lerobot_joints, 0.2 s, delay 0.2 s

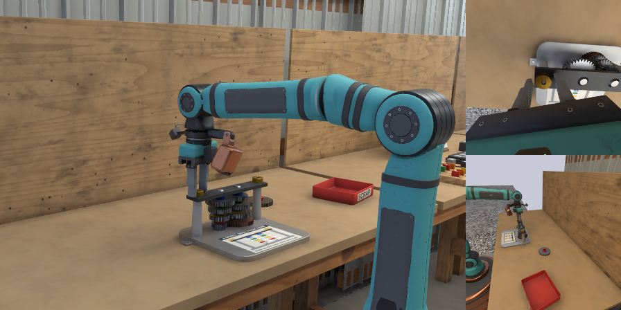R joints -2 -7 103 0 84 168, 586 22 137, 0 0 -100, 25 -97 0, 42. Camera -459 1051 525, 66 -73 -20, -74 -67 3
{"j1.pos": -2.3, "j2.pos": -6.7, "j3.pos": 103.0, "j4.pos": 0.1, "j5.pos": 83.8, "j6.pos": 167.9, "grip.pos": 38}

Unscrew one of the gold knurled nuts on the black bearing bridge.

{"j1.pos": -2.4, "j2.pos": -6.8, "j3.pos": 103.0, "j4.pos": -0.1, "j5.pos": 83.8, "j6.pos": 168.0, "grip.pos": 0}
